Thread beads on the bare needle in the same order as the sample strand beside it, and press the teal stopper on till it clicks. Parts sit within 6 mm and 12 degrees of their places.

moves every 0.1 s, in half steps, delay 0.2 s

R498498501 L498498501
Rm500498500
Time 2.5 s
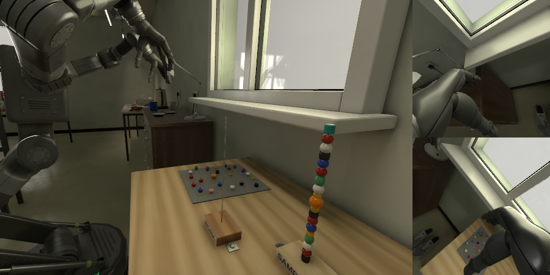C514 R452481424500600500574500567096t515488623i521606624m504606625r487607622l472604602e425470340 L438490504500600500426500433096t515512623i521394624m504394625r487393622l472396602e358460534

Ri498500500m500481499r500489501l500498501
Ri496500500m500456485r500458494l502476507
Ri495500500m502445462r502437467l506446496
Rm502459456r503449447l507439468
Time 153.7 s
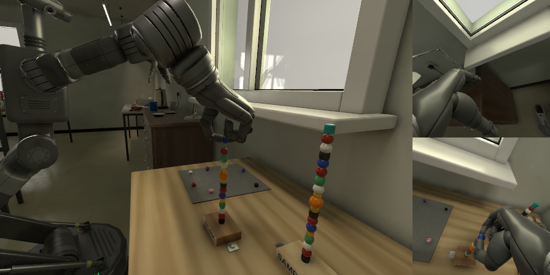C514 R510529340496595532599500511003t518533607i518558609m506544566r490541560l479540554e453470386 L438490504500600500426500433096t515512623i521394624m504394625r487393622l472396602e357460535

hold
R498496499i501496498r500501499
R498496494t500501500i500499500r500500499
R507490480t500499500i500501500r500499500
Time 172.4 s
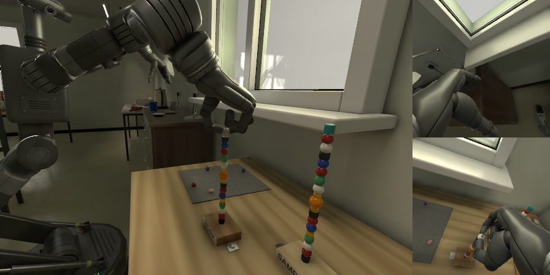C514 R511524339496595531599500511003t518533607i519557608m507545566r490542559l478541554e450463384 L438490504500600500426500433096t515512623i521394624m504394625r487393622l472396602e357460535

R451520457t500498500i500502500
R423538469499498498500t500495500i499506500m500500502r500500502l500500501
R412550495498496499500t499491501i499511500m500499505l500498503
R416556518496494499500t499494500i499509499m500500506l500499504
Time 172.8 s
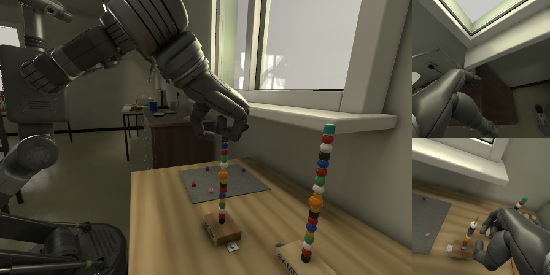C514 R504527332496595531599500510006t518531607i519559609m507545566r490542559l478541554e449463379 L438490504500600500426500433096t515512623i521394624m504394625r487393622l472396602e357460535

R436558548496492499500m500499505r500500502l500499504
R454562568496492501500t499500499m500500503l501499502e508494544
R475560583496492501500m500500502r500500502l501500501
R489554590496490499500r499500502l501500501
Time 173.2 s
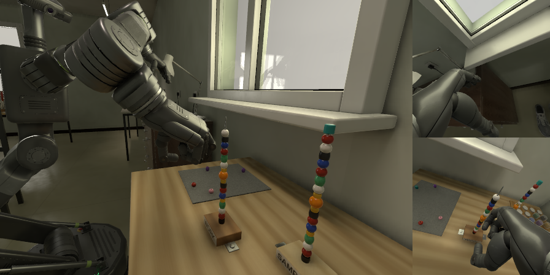C514 R490539338497596528599499515018t517524607i517569608m507544573r490542562l478539558e450462383 L438490504500600500426500433096t515512623i521394624m504394625r487393622l472396602e357460535

R497552596496490499500l500500501
R499552598496490499500r500500502
R499550596496492499500
R498550594496494499500r500499501
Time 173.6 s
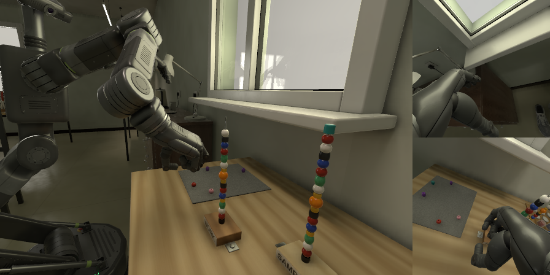C514 R487551356495597525598500521018t517524606i517569608m506544574r490542564l479539559e452462395 L438490504500600500426500433096t515512623i521394624m504394625r487393622l472396602e357460535

R499550596496496501500r500499501e500508556
R498552594498496501500e499510552
R497548582r500499501e501516541
R496544563e502520532
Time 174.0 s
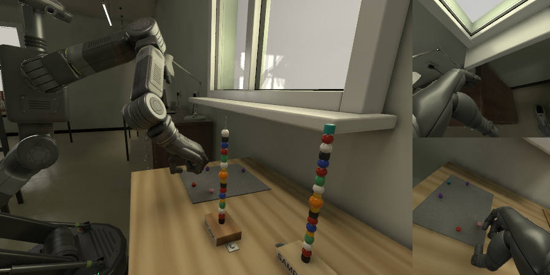C514 R488562376494597522597500525018t517524606i517569608m506544574r490541565l478539559e452463407 L438490504500600500426500433096t515512623i521394624m504394625r487393622l472396602e357460534

R499534542e503518520
R498528523e505518509
R498514509e503510497
Re501504498
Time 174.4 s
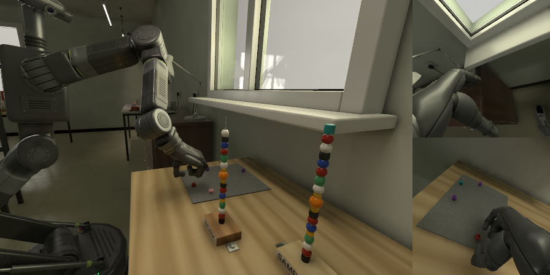C514 R488571387494597522597500526018t517524606i517569608m506544574r490540566l478539559e452466415 L438490504500600500426500433096t515512623i521394624m504394625r487393622l472396602e357459534

hold
R498496501
R500500500t501503500i500497500
R510516499t501505500i500495500
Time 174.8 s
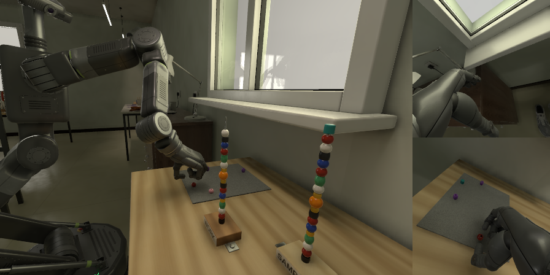C514 R488572388494597522597500526018t517524606i517569608m506544574r490540566l478539559e453468415 L438490504500600500426500433096t515512623i521394624m504394625r487393622l472396602e358460534

R520532497i500495500
R516534498t500503500i500495500
R506524498i501495500
R498512501t500502500i501495500
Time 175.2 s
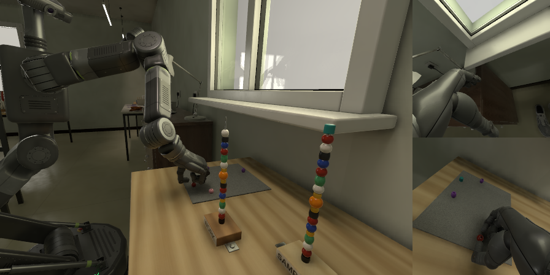C514 R491577388494597522597500526011t518529606i518565608m507544574r490540566l478539559e454471414 L438490504500600500426500433096t515512623i521394624m504394625r487393622l472396602e357460534

R496504501t500502500i501495500
Rt500503500i500495500
Rt500501500i499500500
R498498501t500501499i500498499m500500499r500500499
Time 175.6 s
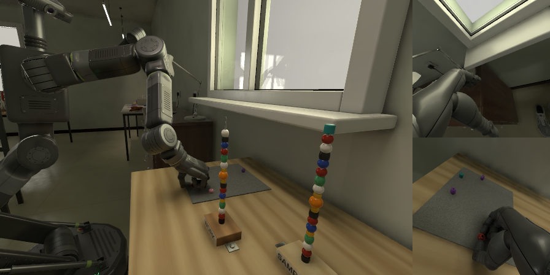C514 R491580388494597522597500526006t517531607i519559608m507544574r490540566l478539559e455475413 L438490504500600500426500433096t515512623i521394624m504394625r487393622l472396602e357460534

Rt501502498i501498498m500500497r500500497l501500497
Rt501503498i501496498
Rt500503499m500500497r500500497
Rm500500497r500500497l500500498
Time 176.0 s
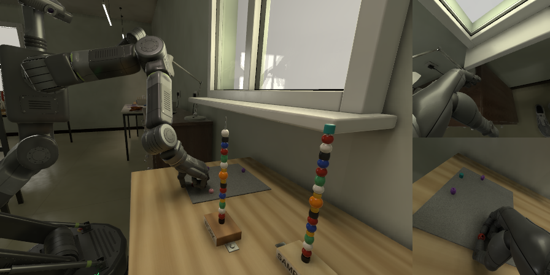C514 R491580388494597522597500526005t518532606i519558608m507544572r490540564l479539558e455475413 L438490504500600500426500433096t515512623i521394624m504394625r487393622l472396602e358460534

R498494501m500500497l500501498
R498486501m500500497r500501498
R499470498
R502444493r500501499l500501499e490460501
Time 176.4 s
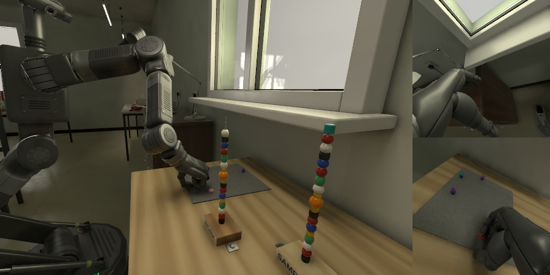C514 R491580388494597522597500526004t518533606i519559608m507544568r490540561l479540555e455475413 L438490504500600500426500433096t515512623i521394624m504394625r487393622l472396602e358460534

R508418485e485446500
R516400475500502500500e481438499
R522394465500504500500e481444497
R528392459500508500500e480448495
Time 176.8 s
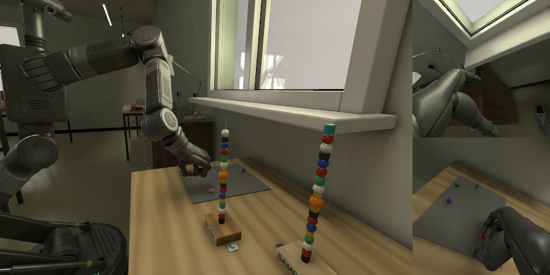C514 R492570386494597522597500526003t518533606i519559608m507544567r490541560l478541554e453467414 L438490504500600500426500433096t515512623i521394624m504394625r487393622l472396602e357459534

R529396455500508500500e483458490
R533396452500508500500e484462486
R534398448500510500500e488470478
R533402444500510500500e491476473
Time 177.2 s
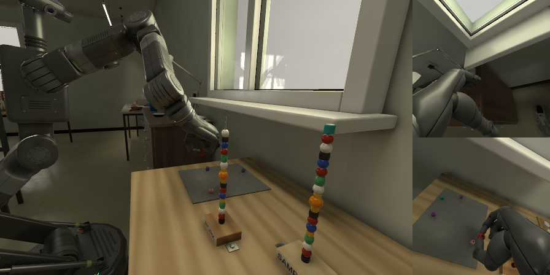C514 R499546377495597522598500521003t518533606i519559608m507544567r490541560l478541554e449456413 L438490504500600500426500433096t515512623i521394624m504394625r487393622l472396602e358460534

R531406440500508500500
R529410430500508500500
R524416421500508500500
R515424411499506498500
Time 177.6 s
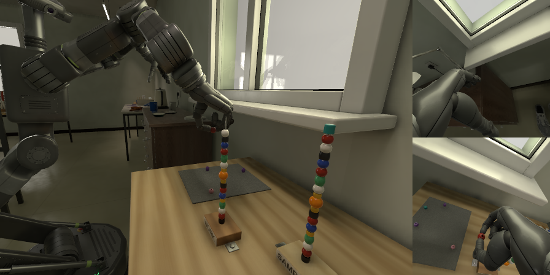C514 R505529367496597522599500515003t518533606i519559608m507544567r490541560l478541554e446450408 L438490504500600500426500433096t515512623i521394624m504394625r487393622l472396602e357460534

R509436409499504498500
R504456416e498508422
R503476433
R500498461
